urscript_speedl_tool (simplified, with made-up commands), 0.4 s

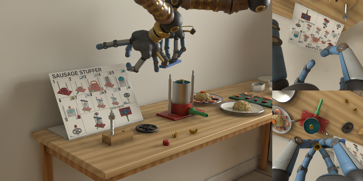R 174 303 1917, -1 100 0, -96 -1 -30, 22, tips 0 -22 176, 20 -1 178, 0 20 177, -22 0 177. L -37 260 1592, -59 61 52, 7 69 -72, 32, tips 0 26 163, 146 0 157, 0 -25 162, -146 0 157. Base. Camera 591, 0 24 97, 100 0 0

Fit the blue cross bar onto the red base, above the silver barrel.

right: speedl(in_tool([0.017, -0.116, 0.036, 0.01, 0.01, 0.75]), a=5)
right: rq_move(246)
right: set_thumb([0.000, 0.000, 0.000])
right: set_index([0.000, 0.002, 0.000])
right: set_middle([0.000, 0.000, 0.000])
right: set_ring([0.000, 0.000, 0.000])
left: speedl(in_tool([0.001, -0.001, -0.001, 0.00, 0.00, 0.00]), a=5)
left: rq_move(214)
left: set_thumb([0.000, 0.000, 0.000])
left: set_index([0.000, 0.000, 0.000])
left: set_middle([0.000, 0.000, 0.000])
left: set_ring([0.000, 0.000, 0.000])
set_base([0.000, 0.000, 0.000])
